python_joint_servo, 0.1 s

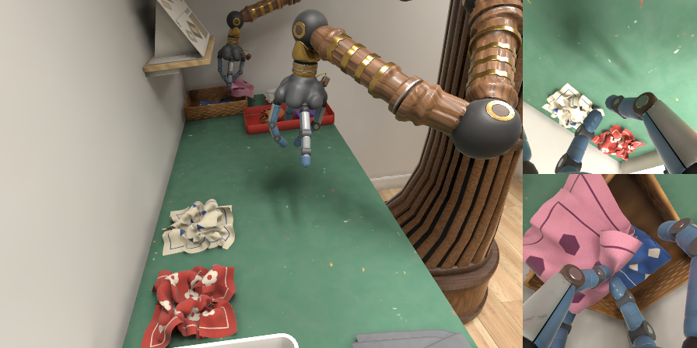R joints 62 91 -106 72 94 -61 9, 800 -598 139, 25 1 -97, 97 2 25, 0, tips 0 -12 180, 93 0 179, 0 8 176, -93 0 179. L joints 67 65 -77 125 67 -108 51, 597 321 219, 18 0 -98, -98 -2 -18, 15, tips 0 5 177, 140 0 161, 0 -29 179, -140 0 160. Torso joints 321. Base. Camera 698 1154 644, 0 -85 -52, -99 6 -10
right.servo_j([1.089, 1.594, -1.849, 1.260, 1.642, -1.059, 0.150])
right.gripper.move(0.000)
right.move_thumb(0.000, -0.012, 0.180)
right.move_index(0.093, 0.000, 0.179)
right.move_middle(0.000, 0.008, 0.176)
right.move_ring(-0.093, 0.000, 0.179)
left.servo_j([1.161, 1.142, -1.345, 2.187, 1.174, -1.877, 0.890])
left.gripper.move(0.015)
left.move_thumb(0.000, 0.005, 0.177)
left.move_index(0.140, 0.000, 0.161)
left.move_middle(0.000, -0.029, 0.179)
left.move_ring(-0.140, 0.000, 0.160)
torso.move(0.321)
base.move(0.000, 0.000, 0.000)

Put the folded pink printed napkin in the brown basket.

right.servo_j([1.060, 1.569, -1.847, 1.210, 1.629, -1.033, 0.134])
right.move_thumb(0.000, -0.002, 0.174)
right.move_index(0.092, 0.000, 0.179)
right.move_middle(0.000, -0.003, 0.169)
right.move_ring(-0.092, 0.000, 0.179)
left.servo_j([1.163, 1.139, -1.349, 2.187, 1.171, -1.874, 0.888])
left.move_thumb(0.000, 0.005, 0.176)
left.move_ring(-0.141, 0.000, 0.160)
torso.move(0.323)
